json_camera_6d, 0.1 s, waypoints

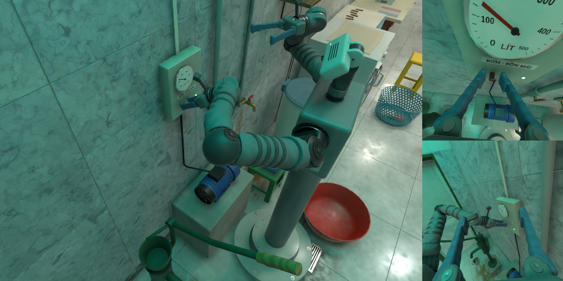R 199 -412 1071, -91 33 -26, -41 -59 70, 124. L -100 -156 1175, -64 8 76, 60 -57 57, 33. Camera 1919, 3 -69 -73
{"right": {"position": [0.199, -0.412, 1.071], "rotation": [-0.079, -0.742, -0.666, -0.406, -0.586, 0.701], "gripper": 0.124}, "left": {"position": [-0.100, -0.156, 1.175], "rotation": [-0.476, -0.820, -0.318, 0.599, -0.567, 0.565], "gripper": 0.033}}

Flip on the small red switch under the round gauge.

{"right": {"position": [0.200, -0.412, 1.071], "rotation": [-0.079, -0.742, -0.666, -0.406, -0.586, 0.701], "gripper": 0.124}, "left": {"position": [-0.095, -0.156, 1.168], "rotation": [-0.481, -0.819, -0.314, 0.597, -0.568, 0.566], "gripper": 0.033}}
